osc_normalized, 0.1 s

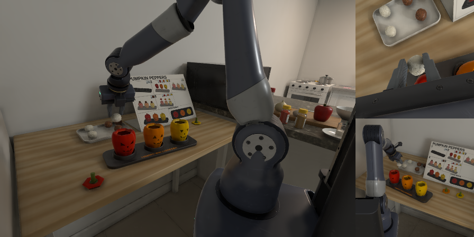R 561 -92 1021, 42 -32 -85, -61 -79 1, 32. Base. Camera 116 431 1237, 32 -89 -33, -93 -35 5

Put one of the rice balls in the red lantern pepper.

[-0.102, 0.064, 0.001, 0.000, 0.007, 0.020, 0.51, 0.000, 0.000, 0.000]
